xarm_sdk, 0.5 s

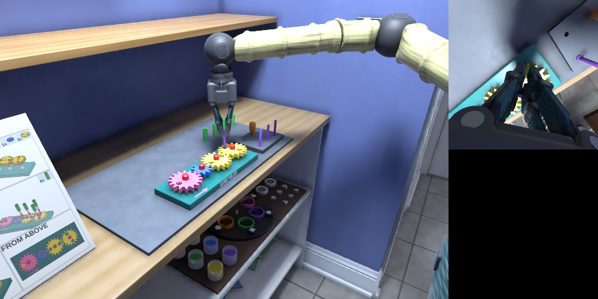R 789 -221 102, -5 -1 -100, -78 -62 5, 7. Base. Camera 215 474 491, 57 -69 -45, -77 -64 0
arm.set_servo_cartesian([788.9, -220.9, 102.0, 177.2, 1.3, -51.9])
arm.set_gripper_position(51)
base.move(0.0, 0.0, 0.0)

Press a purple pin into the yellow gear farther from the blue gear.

arm.set_servo_cartesian([787.9, -221.4, 84.5, 177.0, 1.2, -51.9])
arm.set_gripper_position(1)
